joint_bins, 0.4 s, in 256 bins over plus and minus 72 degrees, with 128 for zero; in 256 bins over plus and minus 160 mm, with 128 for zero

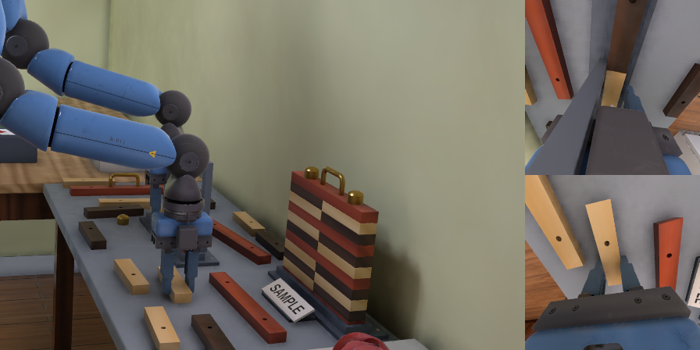R joints 9 7 73 0 -79 83, 459 -277 20, 0 0 -100, 100 -4 0, 29. L joints -22 22 56 -1 -77 -67, 527 39 47, 3 1 -100, -100 -1 -3, 46. Torso joints 831. Base. Camera 84 -1489 520, 38 90 -23, 93 -37 9

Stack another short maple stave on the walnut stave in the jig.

126 126 145 128 113 118 0 128 124 151 128 109 128 125 128 128 128 128
